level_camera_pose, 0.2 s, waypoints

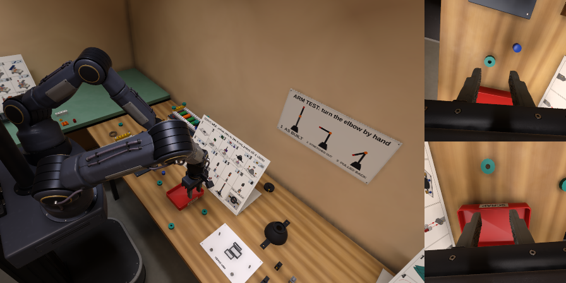R 0 835 614, 0 100 0, -70 0 -72, 41. L -177 814 740, -1 100 0, 63 0 78, 41. Base. Camera 930, 6 65 75, 100 -10 0
R500709404500600500430500428041 L456704435499600500563500578041 B500500500

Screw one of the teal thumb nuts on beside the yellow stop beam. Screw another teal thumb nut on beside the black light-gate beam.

R507710398500600500443500418041 L457714430500600500560500580041
